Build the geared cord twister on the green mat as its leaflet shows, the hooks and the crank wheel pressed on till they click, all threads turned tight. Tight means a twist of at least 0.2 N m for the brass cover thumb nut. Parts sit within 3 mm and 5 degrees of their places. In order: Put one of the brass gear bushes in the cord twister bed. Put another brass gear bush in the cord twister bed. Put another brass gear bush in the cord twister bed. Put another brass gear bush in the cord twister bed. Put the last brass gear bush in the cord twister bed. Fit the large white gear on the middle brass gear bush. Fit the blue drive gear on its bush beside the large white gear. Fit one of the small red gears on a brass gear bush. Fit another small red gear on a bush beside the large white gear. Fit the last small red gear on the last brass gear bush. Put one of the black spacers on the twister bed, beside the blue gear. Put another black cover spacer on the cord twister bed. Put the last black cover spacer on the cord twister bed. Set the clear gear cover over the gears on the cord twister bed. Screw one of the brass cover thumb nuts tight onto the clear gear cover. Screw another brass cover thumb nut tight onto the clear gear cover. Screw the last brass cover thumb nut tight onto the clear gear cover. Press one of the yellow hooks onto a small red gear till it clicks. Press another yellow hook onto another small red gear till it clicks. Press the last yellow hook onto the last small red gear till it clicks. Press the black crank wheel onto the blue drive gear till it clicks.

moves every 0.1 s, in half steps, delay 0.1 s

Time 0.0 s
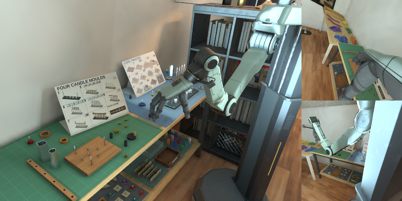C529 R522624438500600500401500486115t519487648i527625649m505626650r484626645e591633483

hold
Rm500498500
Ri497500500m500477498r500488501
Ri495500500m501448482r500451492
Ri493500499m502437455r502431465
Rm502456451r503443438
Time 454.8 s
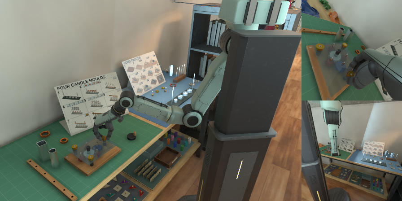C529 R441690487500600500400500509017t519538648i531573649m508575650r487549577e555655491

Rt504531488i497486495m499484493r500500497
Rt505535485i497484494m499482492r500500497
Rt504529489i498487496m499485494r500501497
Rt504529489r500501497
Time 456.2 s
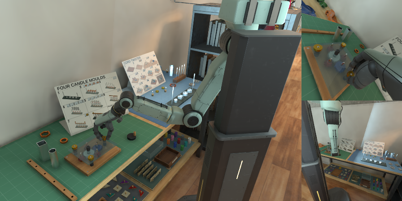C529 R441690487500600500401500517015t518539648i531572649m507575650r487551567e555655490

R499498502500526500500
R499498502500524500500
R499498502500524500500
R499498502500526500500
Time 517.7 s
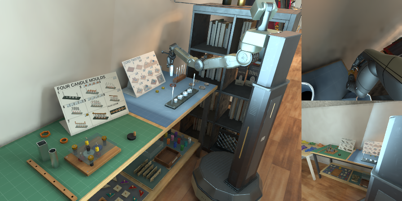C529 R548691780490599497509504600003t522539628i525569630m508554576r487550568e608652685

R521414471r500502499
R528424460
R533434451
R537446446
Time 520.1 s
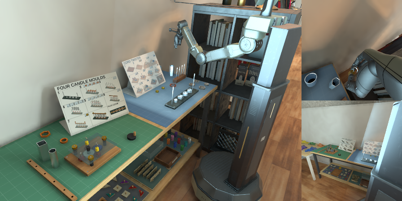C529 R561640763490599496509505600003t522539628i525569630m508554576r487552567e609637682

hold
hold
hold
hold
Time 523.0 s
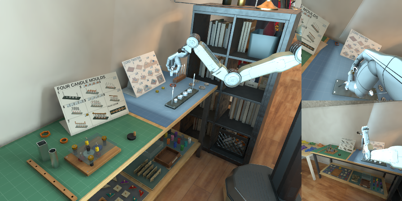C529 R540639600496599491438505579003t523539628i525569631m508554576r487552567e630635574

R498502501 B505499508
B510500514
B515500521
B520500527
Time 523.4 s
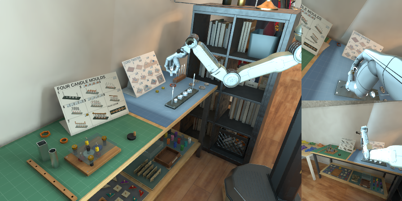C529 R536639596496599490436505577003t523539628i525569631m508554576r487552567e628635572

R499502498 B524500534
R497502497 B528501540
B532501546
B536501549
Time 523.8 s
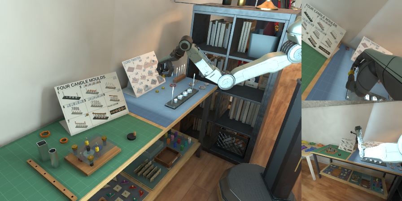C529 R522639577497599490429505570003t523539628i525569631m508554576r487552567e617635564

B540502554
B543502559
R499500496 B546503561
B548503564
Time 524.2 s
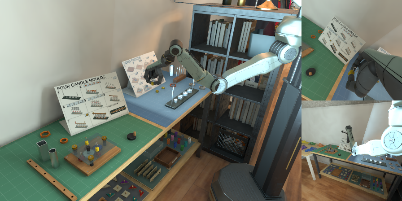C529 R503639544499599490419505558003t523539628i525569631m508554576r487552567e600635547

B550504566
B551504567
B552504567
B553504567
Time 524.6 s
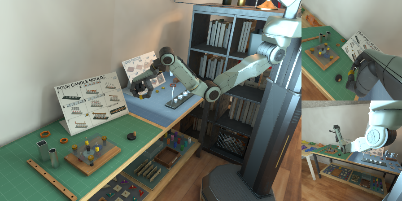C529 R488639498501599490409505540003t523539628i525569631m508554576r487552567e583635522

B553504567
B553504567
B552504565
B551504563
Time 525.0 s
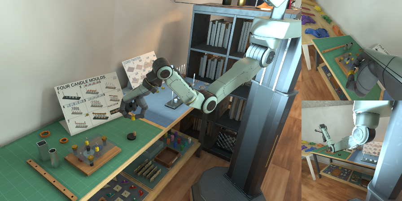C529 R482639449503599490402505520003t523539628i525569631m508554576r487552567e570635492

Rt502508497i501490495 B549504561
B547503558
B545503554
R501500502 B542503551
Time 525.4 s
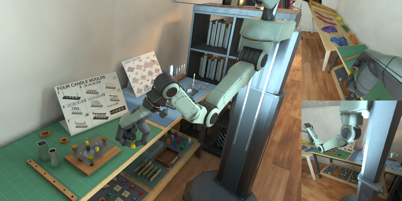C529 R486639404505599491400505501003t523539628i524569631m508554576r487552567e563635462

B538503547
B535502542
R501496502 B531502537
R499498504 B527502533
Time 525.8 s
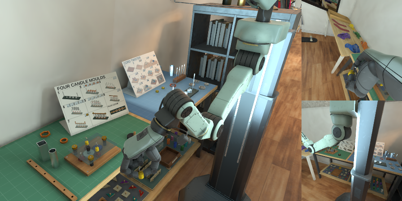C529 R494639370506599492401505486003t524539628i524569631m508554576r487552567e563635438

B523502528
B518501521
R499498502 B513501515
R496498505498502499500 B508501510
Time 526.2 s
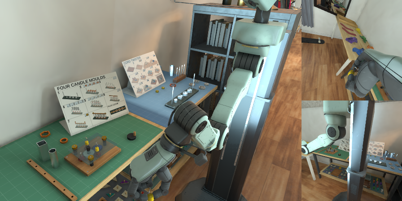C529 R501639352507599492403505478003t524539628i524569631m508554576r487552567e564635424

B504501506
R501498502
hold
hold
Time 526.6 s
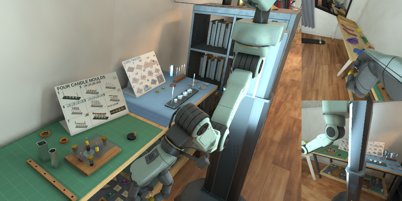C529 R501639350507599492403505478003t524539628i524569631m508554576r487552567e563635421

R500500500
hold
hold
hold
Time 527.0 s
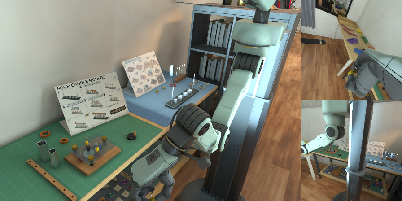C529 R502639350507599492403505477003t524539628i524569631m508554576r487552567e564635421

R486506519 B500500500
R470516539500502500500
R453524559500504500500
R444526571499504502500
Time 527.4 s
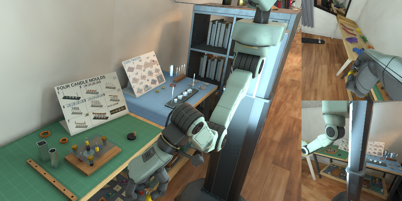C529 R498641355507599492403505478003t524539628i524569631m508554576r487552567e562637424

R440530576499504502500
R440532576500506500500
R440532576500506500500
R440532578
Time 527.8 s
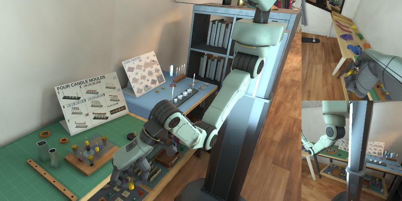C529 R484648372506599491402504482003t524539628i524569631m508554576r487552567e557644434

R440530578501504502500
R440530578501506502500
R442530577499506502500
R440532576499504502500
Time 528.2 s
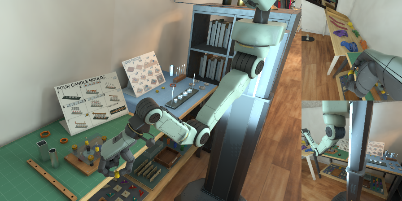C529 R471655390505599491401503486003t524539628i524569631m508554576r487552567e552649445

R440532578501504502500
R440532578502506501500
R440530576499506502500
R440530576499504502500
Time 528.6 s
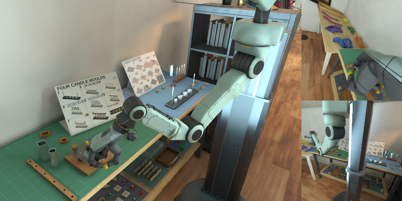C529 R457662407504600491401503489003t524539628i524569631m508554576r487552567e547652455

R441530579499504502500
R441530579499506502500t500508497i502490494
R442530577501506502500
R440530576501504502500
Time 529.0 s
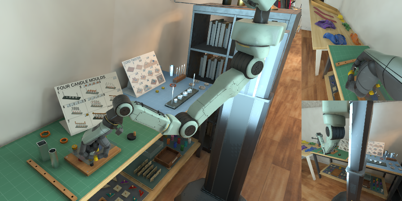C529 R444669425503600491400502493003t523539628i524569630m508554576r487552567e543652465

R440530578499504502500
R440530578499506504500
R440530578
R441532574501504502500
